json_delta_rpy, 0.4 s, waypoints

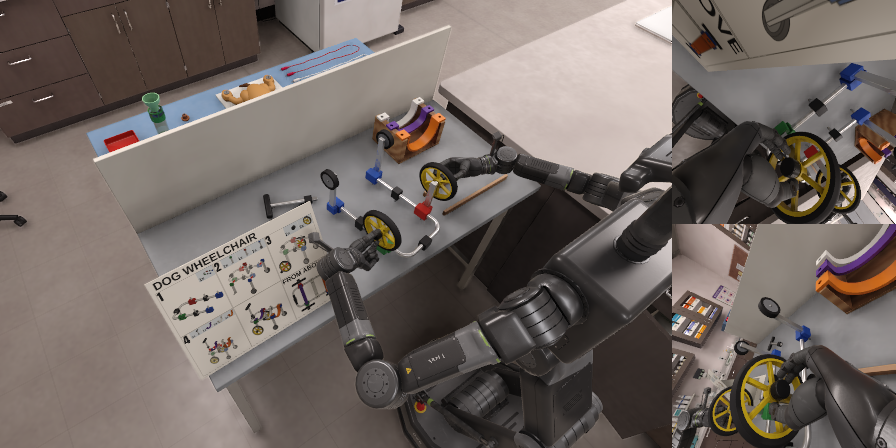R 516 -102 162, -19 98 0, 93 19 -30, 36, tips 15 21 125, 23 72 126, 6 72 125, -10 41 66, -21 39 59. L 453 229 160, 20 -98 0, -8 -1 100, 36, tips 15 -21 124, 23 -72 125, 6 -72 125, -10 -40 66, -22 -39 60. Base. Camera -42 749 1179, 47 -36 -81, -57 -82 3

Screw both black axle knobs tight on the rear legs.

{"right": {"position": {"x": 0.4, "y": -0.1, "z": -0.9}, "rotation": {"roll": 6.9, "pitch": -31.6, "yaw": -2.4}, "grip": 0.38, "thumb": {"thumb_x": 0.1, "thumb_y": 0.1, "thumb_z": 0.0}, "index": {"index_x": 0.0, "index_y": 0.1, "index_z": 0.0}, "middle": {"middle_x": 0.0, "middle_y": 0.1, "middle_z": 0.0}, "ring": {"ring_x": 0.0, "ring_y": -0.1, "ring_z": -0.6}, "little": {"little_x": 0.5, "little_y": -0.7, "little_z": -0.5}}, "left": {"position": {"x": 0.2, "y": -1.0, "z": 1.5}, "rotation": {"roll": -13.3, "pitch": 48.4, "yaw": -6.5}, "thumb": {"thumb_x": -0.5, "thumb_y": -0.1, "thumb_z": 0.0}, "index": {"index_x": 1.0, "index_y": -0.2, "index_z": 0.0}, "ring": {"ring_x": 0.0, "ring_y": -0.1, "ring_z": 0.0}, "little": {"little_x": 0.2, "little_y": 0.0, "little_z": 0.0}}, "base": {"forward": 0.0, "left": 0.2, "turn_left": 0.0}}
